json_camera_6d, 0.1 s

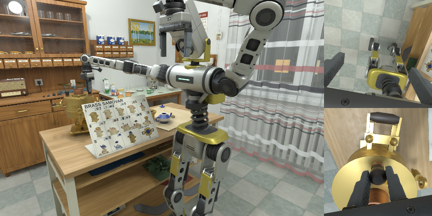R -500 -124 1318, 1 96 27, 64 20 -74, 27. L 43 -189 661, 1 96 27, -62 -21 76, 110. Base. Camera 524, -1 -96 -27
{"right": {"position": [-0.500, -0.124, 1.318], "rotation": [0.765, -0.176, 0.619, 0.644, 0.202, -0.738], "gripper": 0.027}, "left": {"position": [0.043, -0.189, 0.661], "rotation": [-0.787, 0.172, -0.592, -0.617, -0.206, 0.760], "gripper": 0.110}, "base": [0.000, 0.000, 0.000]}

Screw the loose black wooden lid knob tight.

{"right": {"position": [-0.500, -0.124, 1.318], "rotation": [0.759, -0.178, 0.626, 0.651, 0.200, -0.733], "gripper": 0.042}, "left": {"position": [0.043, -0.189, 0.661], "rotation": [-0.787, 0.172, -0.592, -0.617, -0.206, 0.760], "gripper": 0.110}, "base": [0.000, 0.000, 0.000]}
